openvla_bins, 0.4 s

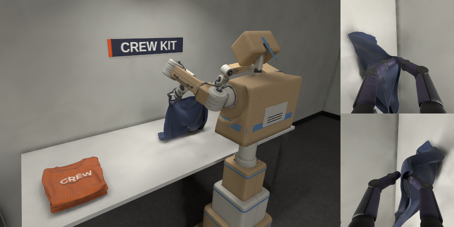R 277 -160 1726, -43 34 83, 35 92 -20, 0, tips 0 0 144, 0 16 145. L 1 -95 1558, -43 34 84, -35 -92 19, 0, tips 0 6 146, 0 -9 145. Base. Camera 1633, 1 -93 -37

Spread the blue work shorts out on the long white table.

148 176 112 113 133 118 0 128 128 128 128 128 128 149 176 113 113 132 119 0 128 128 128 128 128 128 128 128 128
